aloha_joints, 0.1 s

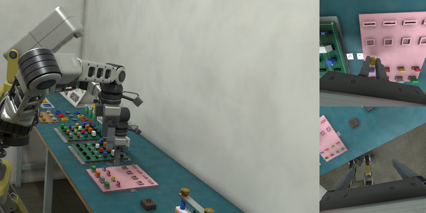R joints -14 131 34 123 -49 81 -133, 322 -243 284, 0 0 -100, 0 -100 0, 110. L joints 96 36 -112 102 -89 71 -116, 434 144 48, 0 0 -100, -2 -100 0, 17. Torso joints 379. Base. Camera 133 -1406 695, 28 93 -24, 96 -26 12
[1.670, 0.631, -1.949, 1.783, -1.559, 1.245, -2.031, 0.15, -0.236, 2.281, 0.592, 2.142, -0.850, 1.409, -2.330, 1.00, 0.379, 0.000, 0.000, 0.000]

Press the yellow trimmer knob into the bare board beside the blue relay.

[1.729, 0.792, -1.970, 1.874, -1.546, 1.269, -2.111, 0.00, -0.239, 2.281, 0.591, 2.146, -0.853, 1.404, -2.328, 1.00, 0.380, 0.000, 0.000, 0.000]
